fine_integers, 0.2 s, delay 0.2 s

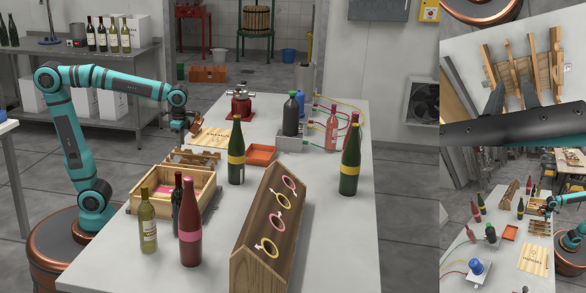R 470 94 117, 0 0 -100, 0 100 0, 30. Base. Camera 1142 -1710 938, -24 88 -40, 97 26 0
47025,9403,11734,4,31379,27,2963,0,0,0

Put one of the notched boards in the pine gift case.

47431,9479,6711,1,31378,23,2963,3,1,3
